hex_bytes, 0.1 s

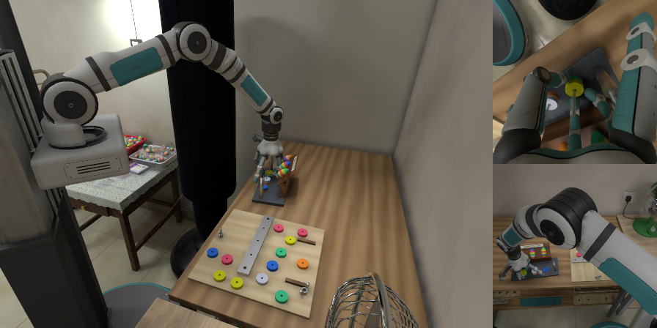R 101 572 1032, 0 100 0, 97 0 -25, 35, tips 0 -26 146, 105 -34 136, 15 21 147, -15 21 146, -107 -35 134. Camera 612, 0 46 89, 100 -1 0

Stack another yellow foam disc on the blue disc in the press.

800800800800800800C628008008008267F67E0800800800800800800800800800
